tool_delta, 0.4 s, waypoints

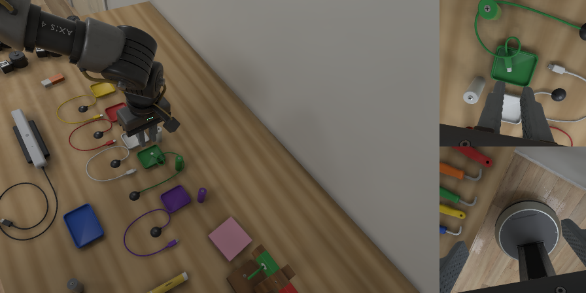R -104 432 -308, 0 100 0, -25 0 -97, 110. L -94 611 429, 0 100 0, -78 0 -62, 20. Camera 1487, 12 82 57, 99 -15 0

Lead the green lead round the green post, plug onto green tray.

R500500500 L504519448500500500500
